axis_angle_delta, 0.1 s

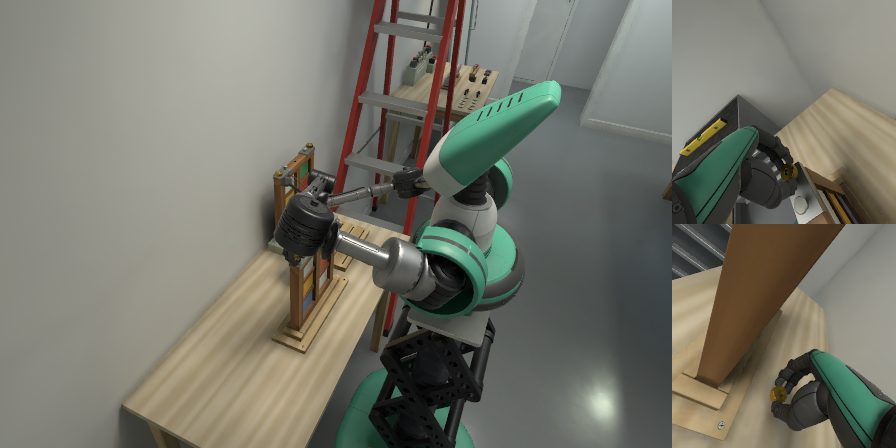R 504 -103 68, 1 0 -100, 10 100 0, 17, tips 15 31 124, 24 64 126, 5 62 125, -10 40 60, -21 40 54. L 399 124 343, 0 1 -100, -4 -100 -1, 17, tips 15 -28 124, 24 -61 125, 6 -61 125, -10 -43 56, -22 -42 51. Base. Camera -33 886 1158, 30 -72 -62, -90 -43 5

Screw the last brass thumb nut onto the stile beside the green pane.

right position: -0.2 -0.1 4.9; rotation: 0.00 0.00 1.00 5.0; gripper: 0.3; thumb: 0.2 1.8 -0.5; index: -0.2 -1.1 -0.3; middle: 0.1 -0.8 -0.3; ring: 0.0 0.1 -0.3; little: 0.0 0.1 -0.2
left position: 0.0 0.0 0.0; gripper: 0.2; thumb: 0.2 -2.1 -0.6; index: -0.2 1.1 -0.4; middle: 0.0 1.0 -0.4; ring: 0.0 0.0 0.0; little: 0.0 0.0 0.0
base: 0.0 0.0 0.0
